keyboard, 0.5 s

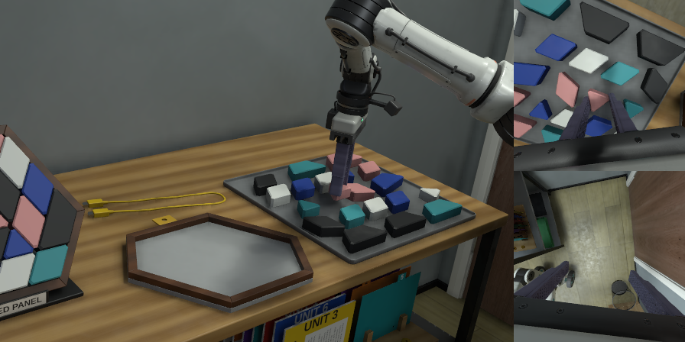R 968 466 1801, 0 100 0, 93 0 38, 128. L 245 638 1452, 0 100 0, -33 0 -94, 40. Base. Camera 692, 4 39 92, 99 -11 0

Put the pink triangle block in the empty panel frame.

L> a70 r24 s45 q17 x10
